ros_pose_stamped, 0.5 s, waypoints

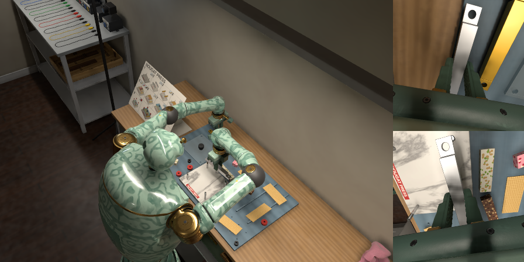R 447 28 992, 0 0 -100, 99 10 0, 19. L 679 297 893, 12 0 -99, -99 0 -12, 19. Base. Camera -317 -775 2354, 43 55 -71, 80 -59 2
right_pose: {position: {x: 0.4473, y: 0.0277, z: 0.9920}, orientation: {x: 0.671, y: 0.742, z: -0.002, w: 0.001}}
right_gripper: {position: 0.0195}
left_pose: {position: {x: 0.6789, y: 0.2971, z: 0.8927}, orientation: {x: -0.707, y: 0.705, z: -0.042, w: 0.041}}
left_gripper: {position: 0.0195}
base: {forward: 0.0000, left: 0.0000, turn_left: 0.000}

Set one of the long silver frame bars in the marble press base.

right_pose: {position: {x: 0.4487, y: 0.0366, z: 0.9708}, orientation: {x: 0.705, y: 0.710, z: -0.002, w: 0.000}}
right_gripper: {position: 0.0113}
left_pose: {position: {x: 0.6795, y: 0.2970, z: 0.8909}, orientation: {x: -0.707, y: 0.705, z: -0.042, w: 0.041}}
left_gripper: {position: 0.0113}
base: {forward: 0.0000, left: 0.0001, turn_left: 0.000}
